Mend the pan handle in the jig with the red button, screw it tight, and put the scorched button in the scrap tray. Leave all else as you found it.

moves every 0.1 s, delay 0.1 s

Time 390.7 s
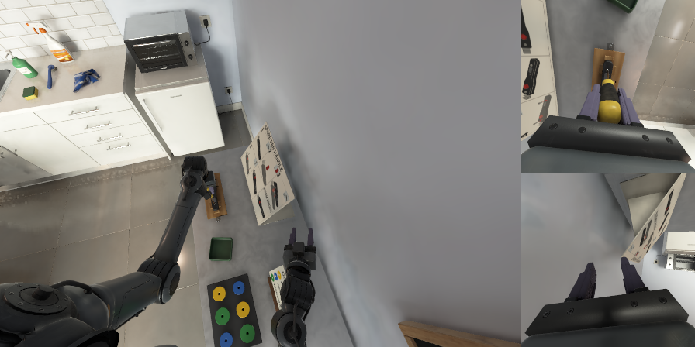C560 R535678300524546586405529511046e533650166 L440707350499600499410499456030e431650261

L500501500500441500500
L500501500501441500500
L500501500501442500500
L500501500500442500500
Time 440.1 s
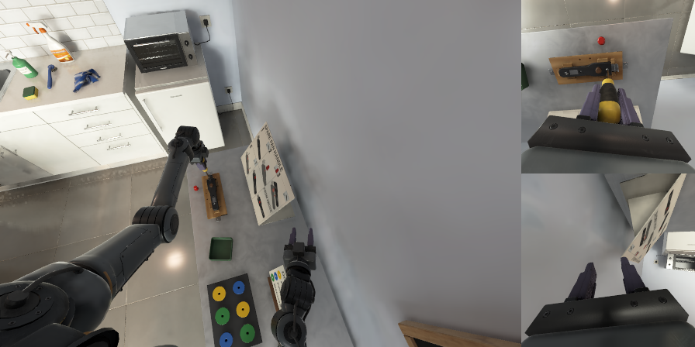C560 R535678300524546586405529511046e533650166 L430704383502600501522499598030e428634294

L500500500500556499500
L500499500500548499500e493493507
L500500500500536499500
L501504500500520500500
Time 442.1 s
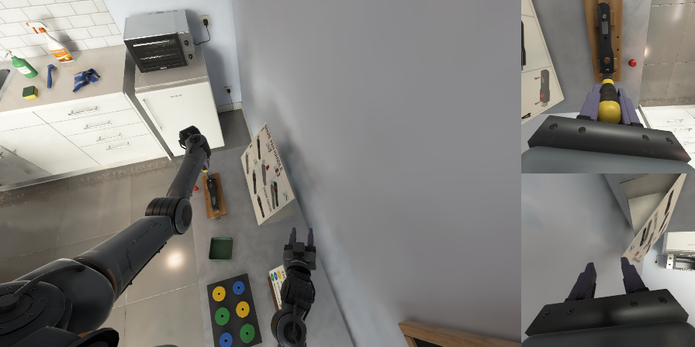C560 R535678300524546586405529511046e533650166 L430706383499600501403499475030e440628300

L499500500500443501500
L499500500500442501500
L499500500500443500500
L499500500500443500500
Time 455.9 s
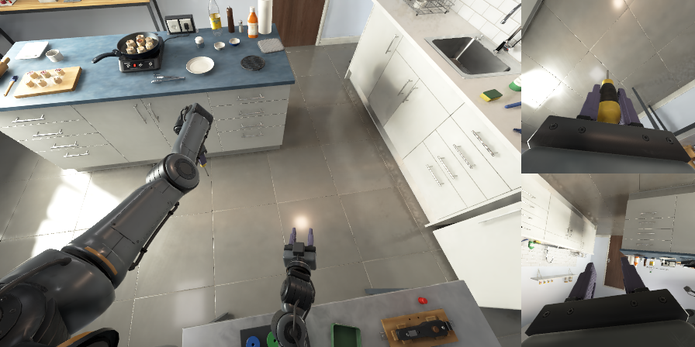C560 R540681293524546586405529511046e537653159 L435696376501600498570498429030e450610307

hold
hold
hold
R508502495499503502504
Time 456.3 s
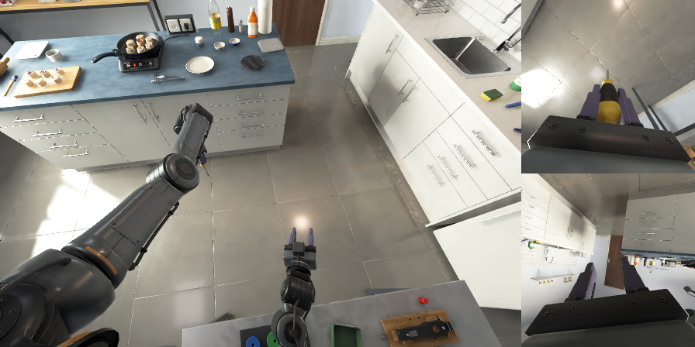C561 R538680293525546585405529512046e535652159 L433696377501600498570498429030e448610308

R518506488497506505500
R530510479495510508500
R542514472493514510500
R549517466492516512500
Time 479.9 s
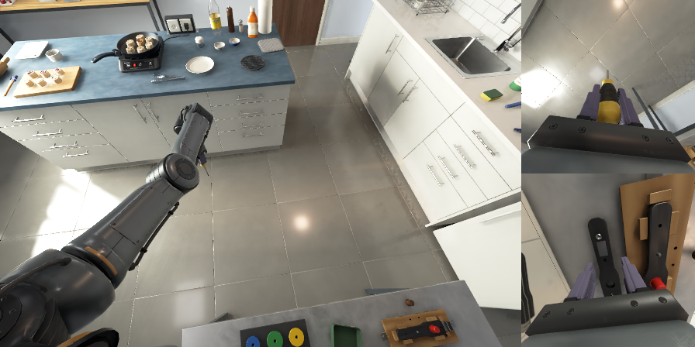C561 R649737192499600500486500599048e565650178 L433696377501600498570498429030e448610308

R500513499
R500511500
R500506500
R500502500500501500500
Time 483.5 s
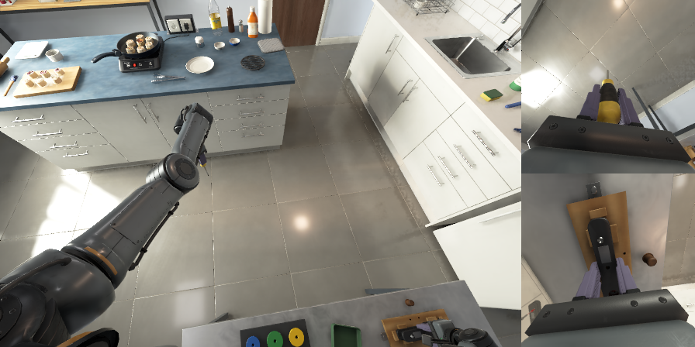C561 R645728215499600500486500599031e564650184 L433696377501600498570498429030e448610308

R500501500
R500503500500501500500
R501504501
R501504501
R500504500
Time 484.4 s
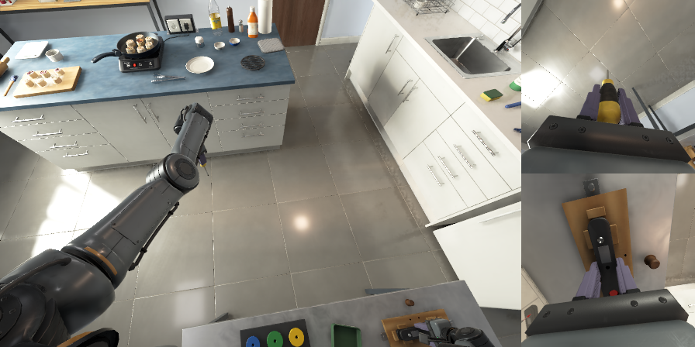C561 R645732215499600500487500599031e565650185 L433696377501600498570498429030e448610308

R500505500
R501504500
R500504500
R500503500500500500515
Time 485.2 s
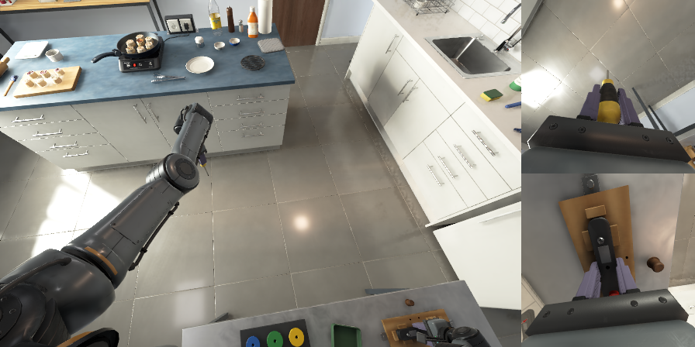C561 R646734215499600500486500599045e566650185 L433696377501600498570498429030e448610308

hold
hold
hold
R500490500
R499478501
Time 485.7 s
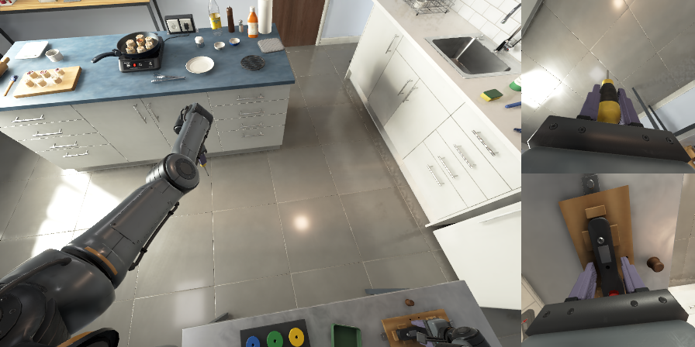C561 R645731215500600500487500599046e565650185 L433696377501600498570498429030e448610308

R496468503501499499500
R491464507502497497500
R478470516503492494500
R466478525505488491500
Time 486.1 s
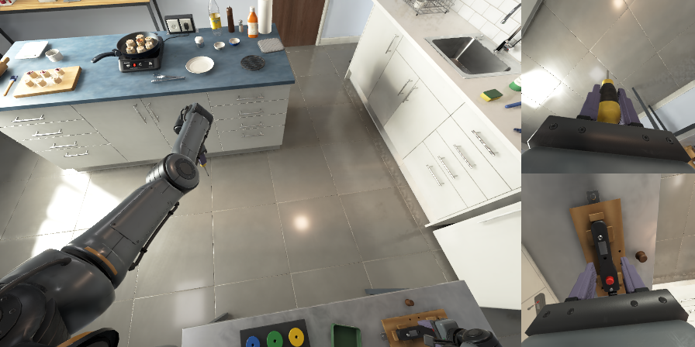C561 R639717220506600504478497598046e555652182 L434696377501600498570498429030e448610308

R459484530507485489500
R459486531507485489500
R459486532507485489500e463500476
R459485532508484488500
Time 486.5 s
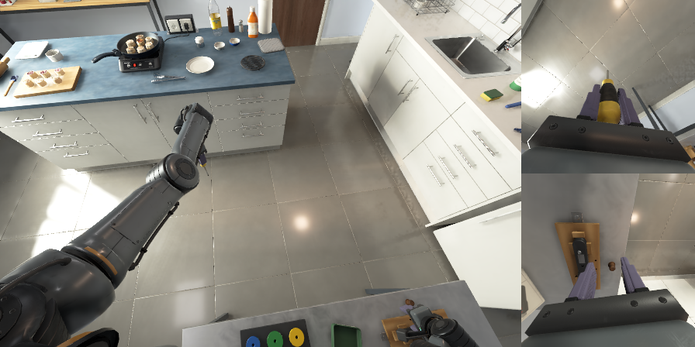C561 R621711234521596518456493590046e537654174 L433696377501600498570498429030e448610308

R458485531508484488500
R458485532507485489500
R459485533507485489500
R459485532508485488500
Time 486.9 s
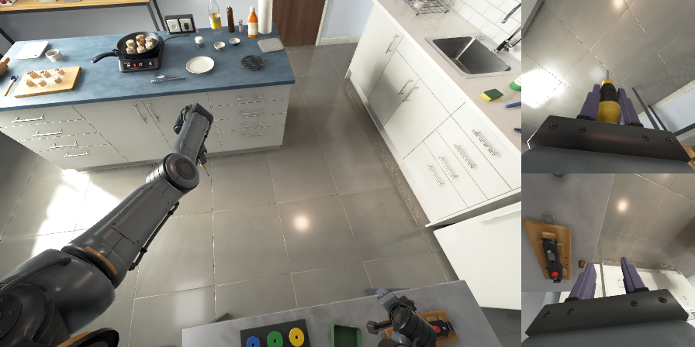C561 R605705246531590531438494578046e532651158 L433696377501600498570498429030e448609308

R457485532508485488500
R456485531508485489500
R457484532507484489500
R456484531507484489500
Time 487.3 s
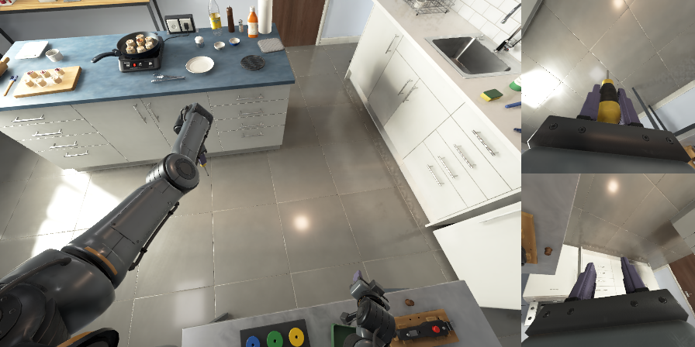C561 R586698260536579549421499561046e538649148 L433696377501600498570498429030e448609308

R457484531507485489500
R456485531507485488500
R456484532508485488500
R456484532508485489500
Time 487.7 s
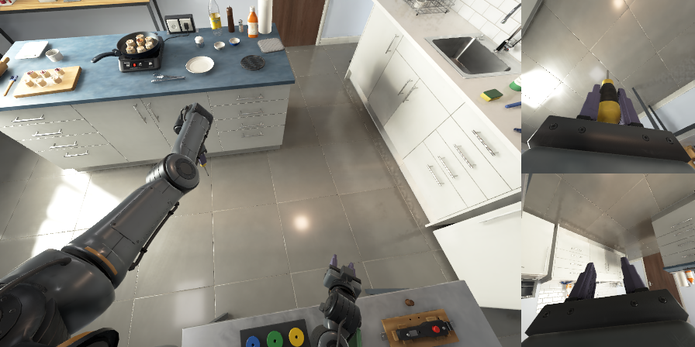C561 R567691273536566566409508542046e539650150 L433696377501600498570498429030e448610308

R457484531507485489500
R456483531507485488500
R456484530507485489500
R459485527507486490500
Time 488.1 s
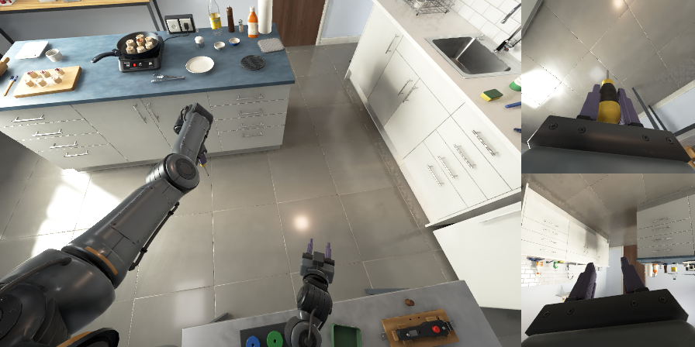C561 R545683288529551581405523520046e537651156 L433696377501600498570498429030e448610308

R469489521505489492500
R480493514503493495500
R490496507502497497500
R497499502501499499500
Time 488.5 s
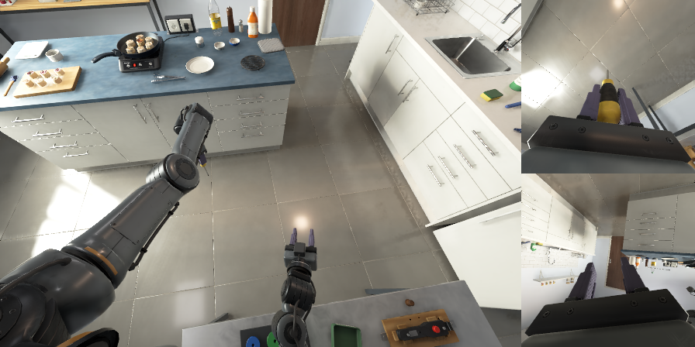C561 R538680294525546585405529513046e537652160 L433696377501600498570498429030e448610308

R500500500
hold
R500499500 L500499500
R500495500e499495499 L500494500e500495500
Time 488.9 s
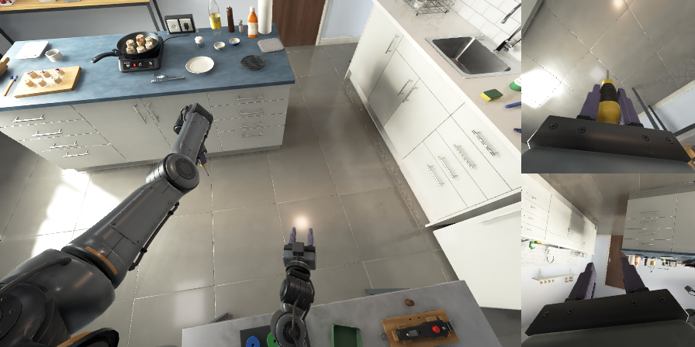C561 R538680294525545586405529512046e537652160 L433695377501600498570498429030e448610308

R500487500e499486499 L500486500e500486500
R500479500e500480500 L500479501e500480500
R500477500e500479500 L500477500e501478500
R500479500e500480500 L500479499e501479500
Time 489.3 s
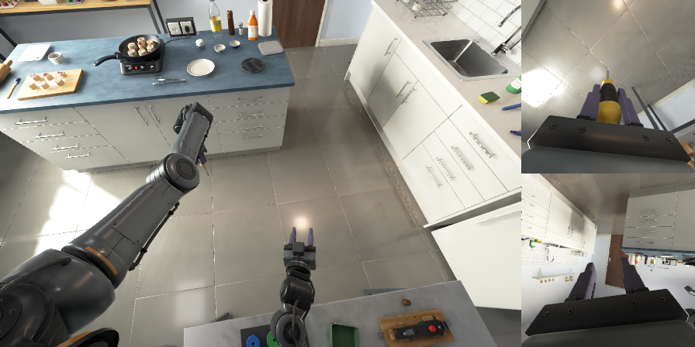C560 R530677297526545585405529513046e527650163 L427692381501600498569498428030e441607312

R500484500e500480500 L500483500e499481500
R500492501e500488500 L500492500
hold
hold
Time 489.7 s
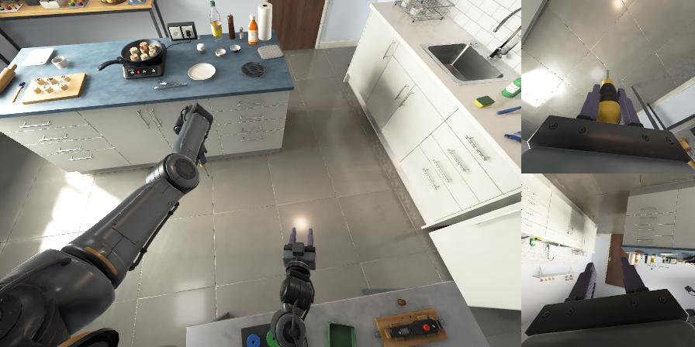C560 R536678297524546586405529512046e536650163 L431694379501600498571498429030e447608310

hold
hold
hold
B500500497
B500500492
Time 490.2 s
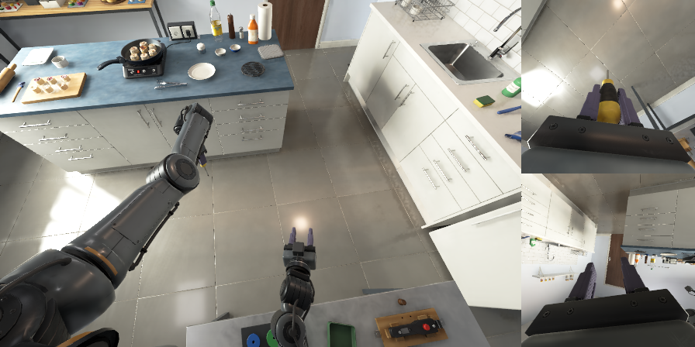C560 R537678297524545586405529512046e536650163 L432693379501600498570498429030e447607310

B500500485
B500499479
B500499473
B500499467
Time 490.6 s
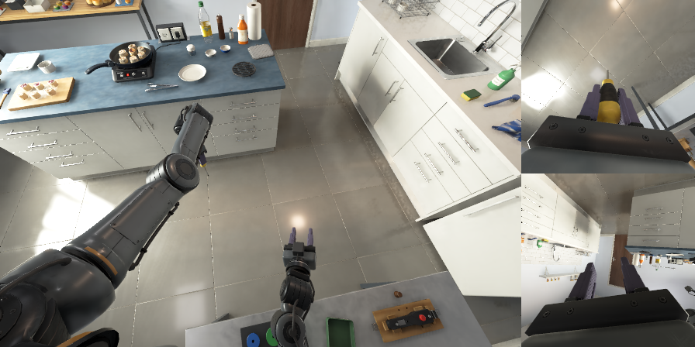C560 R540684292528545585406529516046e535656159 L439699378501600498567498426030e450613309

B500500461
B500500455
B500499450
B500499446
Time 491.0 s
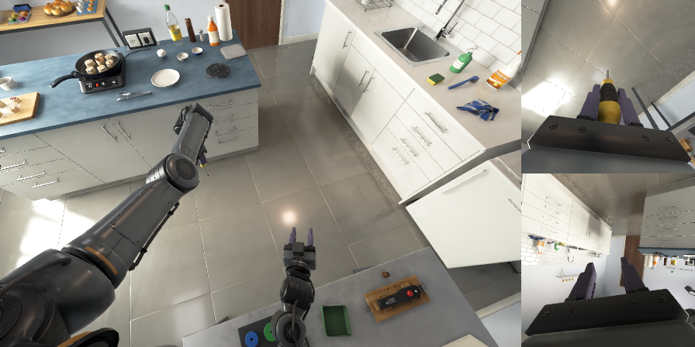C560 R542677293530545584406529518046e533649160 L443693382501600498565498424030e451607312

B500499441
B500499436
B500498432
B500498429
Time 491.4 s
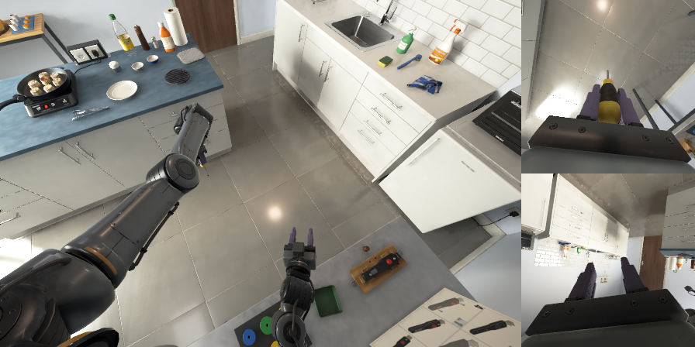C560 R544680291531546583406529519046e534652159 L447695382501600498564498423030e453609311

B499499426
B499499423
B500499421
B500498418
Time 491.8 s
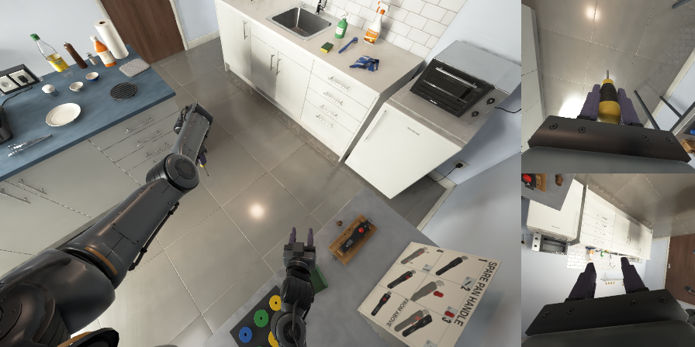C560 R546681293530546584406529518046e537653159 L447696382501600497566498425030e458610312

B500498416
R500500499 B500498416
B499499416
B499499416
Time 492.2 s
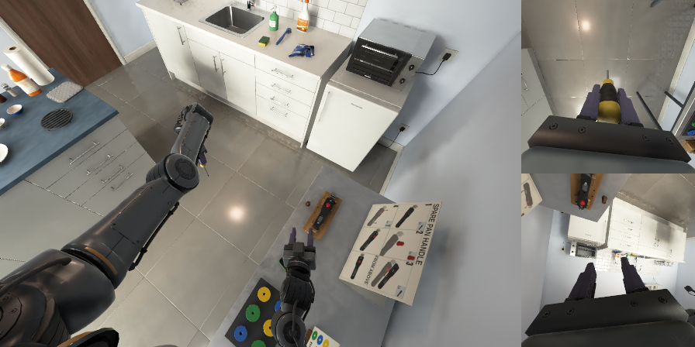C560 R543681291531545584406529519046e532653158 L445696382501600498565498424030e455610312

B500499417
B500498418
B500498419
B500499421
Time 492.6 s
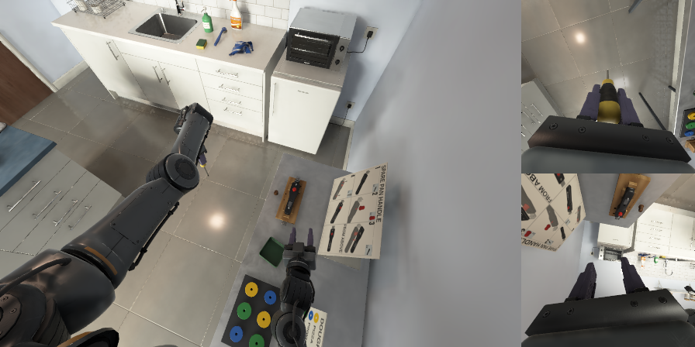C560 R544681293530546584406529518046e534653159 L445696383501600497565498424030e455610313

B500499423
B500499426
B500498430
B500498434
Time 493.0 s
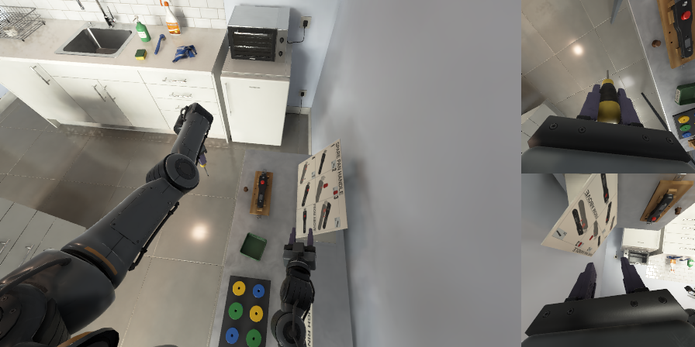C560 R541676292529546584406529517046e533648158 L442692380501600497566498425030e453605311

B500499438
B499499442
B499499446
B500499451
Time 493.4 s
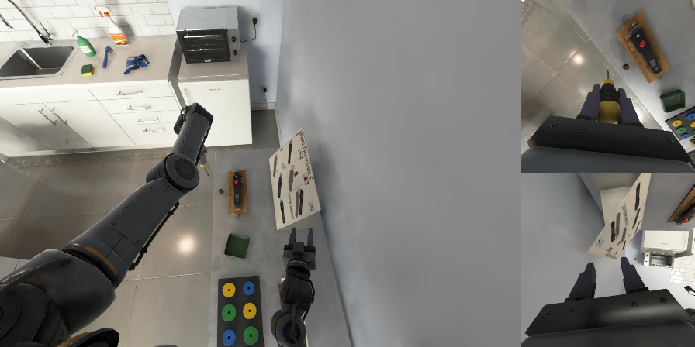C560 R544679292530546584406529518046e536651159 L445695381501600497566498425030e454608311

B500499457
B500500463
B500500468
B500500474
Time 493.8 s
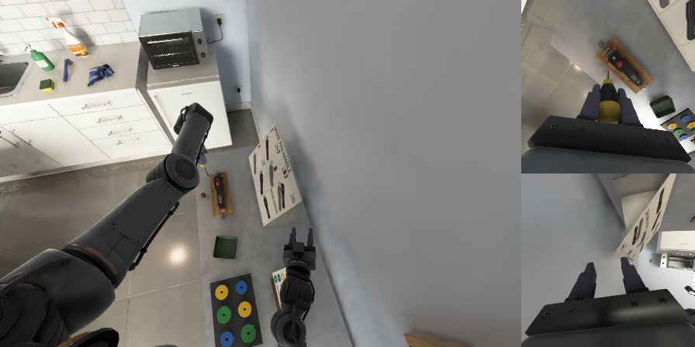C560 R536680295526546585405529514046e532652161 L433695380501600498569498427030e447609311

B500499481
B500499487
B500500493
hold
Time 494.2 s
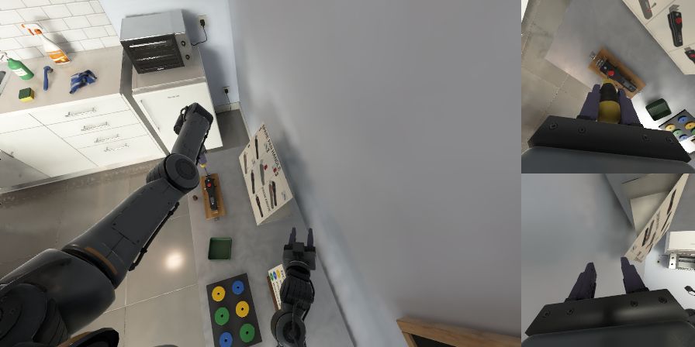C561 R536681292526545585405529513046e533653159 L433697377501600498569498428030e447611308

hold
hold
hold
L500501500
L499504499
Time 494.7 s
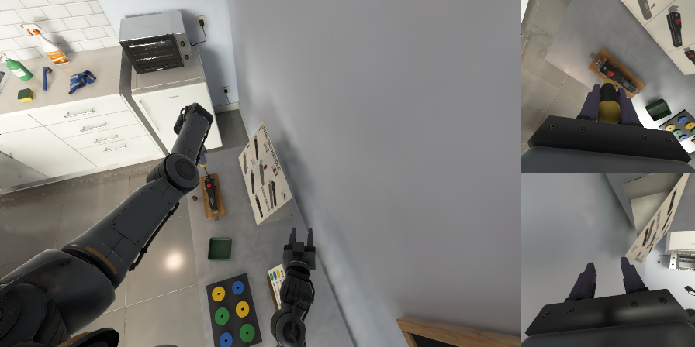C561 R536681293526545585405529513046e533653159 L432697377501600498569498428030e447611307

L497510499
L495514499
L494516498
L495516498
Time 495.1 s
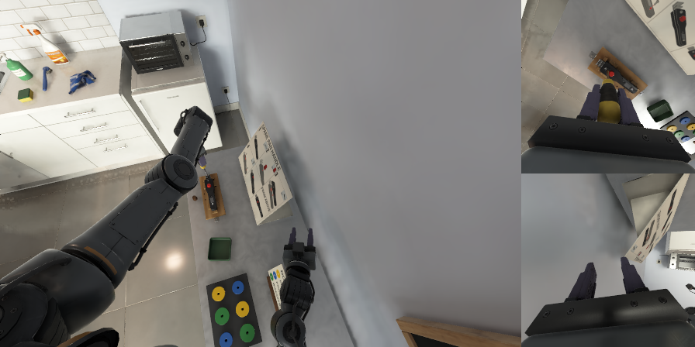C561 R536681293526545585405529513046e533653159 L430703376501600498569498428030e444612307

L497512499
L498505500
L499501501
hold
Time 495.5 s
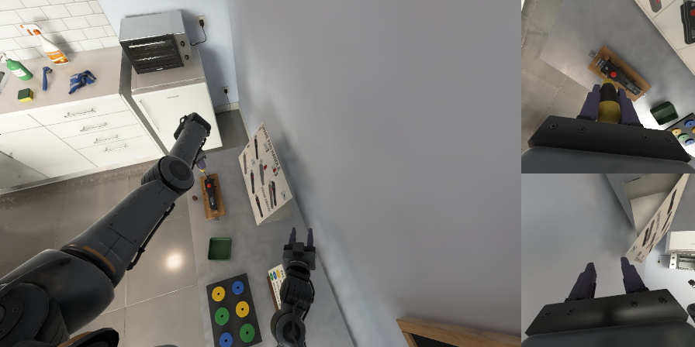C561 R536681293526545585405529513046e533653159 L429706376501600498569498428030e443613307

hold
hold
L500500500
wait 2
L500503501
L500507501501499501500
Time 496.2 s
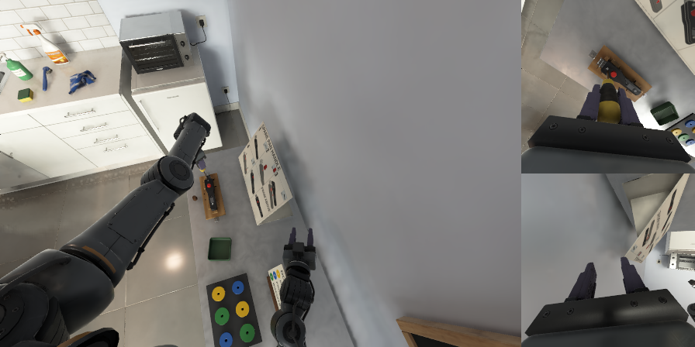C561 R536681293526545585405529513046e533653159 L429706376501600498569498428030e442613307

L500509501
L501509500500502500500
L499505501500515500500
L500504500500530500500
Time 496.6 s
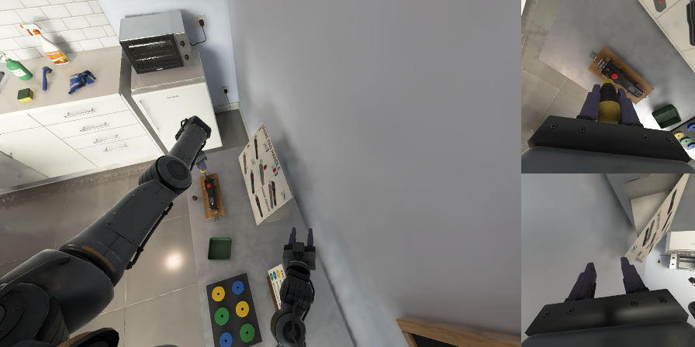C561 R536681293526545585405529513046e533653159 L429709376500600498563498422030e440612308

L500504500501544500500
L500504499501553500500
L500504499501557500500
L501504499501559500500
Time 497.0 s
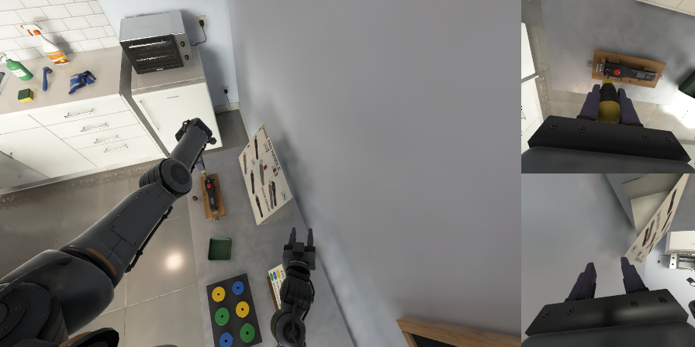C561 R536681293526545585405529513046e533653159 L429709376499600498505498400030e442617305

L501504499500559500500
L501504499500559501500
L501505499501559500500
L500505498501559500500
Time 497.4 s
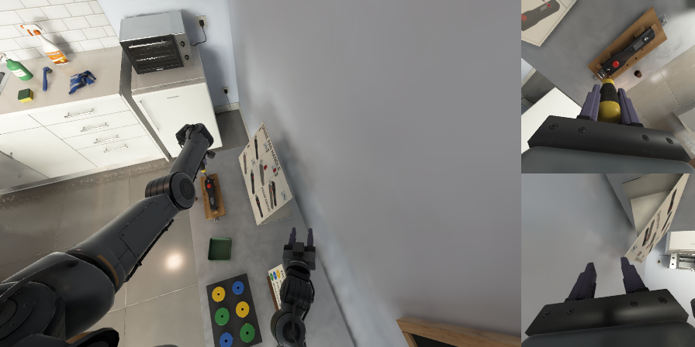C561 R536681293526545585405529513046e533653159 L429709377499600500426499432030e443624299

L500504498500559501500
L500504498500558502500
L500504498500558501500
L499504498500559501500
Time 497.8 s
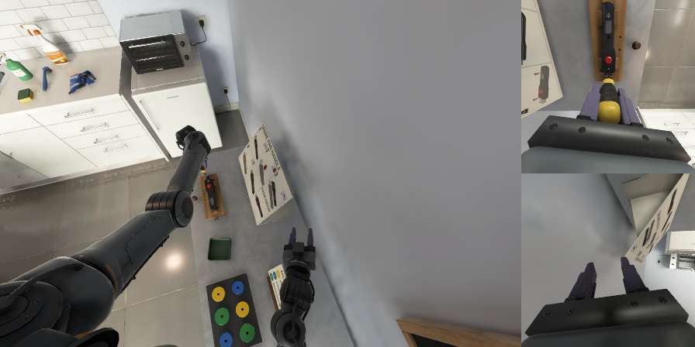C561 R536681293526545585405529513046e533653159 L430709377500600501401500513030e438633292

L499504498501559501500
L499504498501558501500
L499504498501558501500
L499504499501559501500
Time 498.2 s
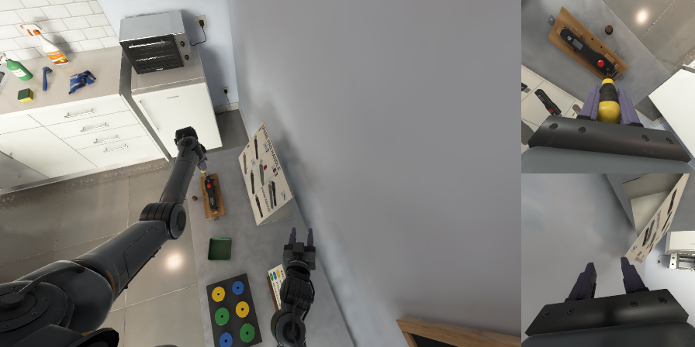C561 R536681293526545585405529513046e533653159 L430709376501600501456500590030e433637287

L499504499501559501500
L499504499501559501500
L499504499501558500500
L499504499501557500500
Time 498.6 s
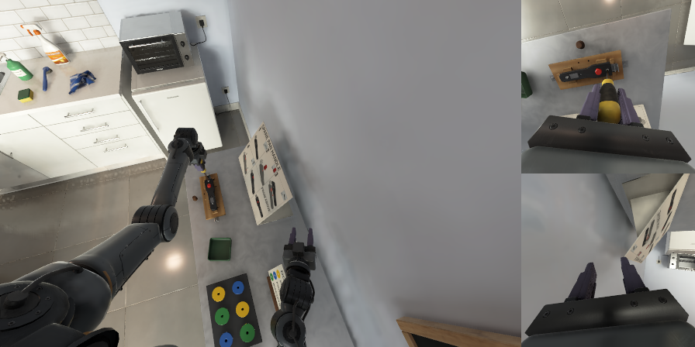C561 R536681293526545585405529513046e533653159 L429709377502600500541499591030e428636288

L500504499501549501500
L500504498501538501500e493497503
L500504498501521501500e497500500
L500504498501507501500e499501499
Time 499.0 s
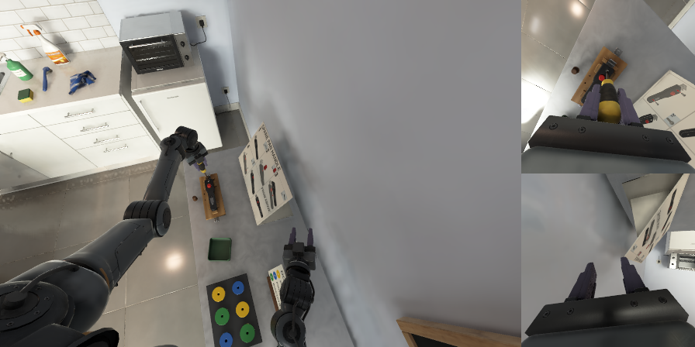C561 R536681293526545585405529513046e534653159 L430709376502600500582498557030e425635290

Le500501499
L499504499500501500500
hold
hold
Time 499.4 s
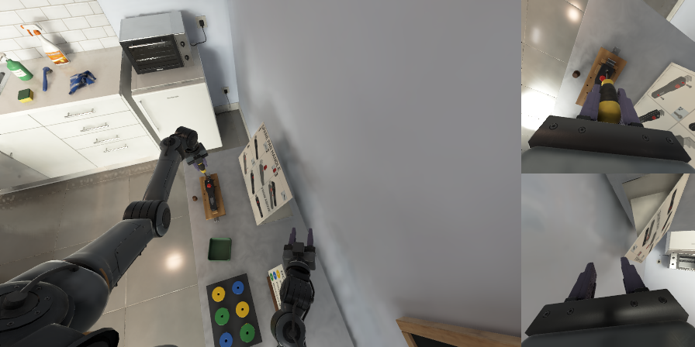C561 R536682293526545585405529513046e533653159 L429710377503600500584498554030e424635290

L500499498501500501500
L500495498501497501500
L500494500501485500500
L500497501500471500500
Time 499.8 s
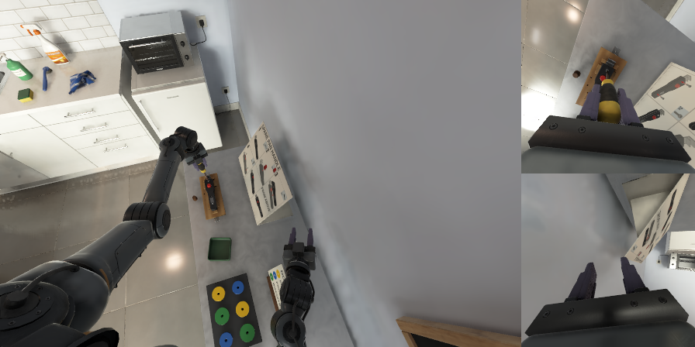C561 R536682293526546585405529513046e533653159 L429708376502600501581498558030e425636288

L500500500500457500500
L501500500500447500500
L500500500500443500500
L500499500500443501500
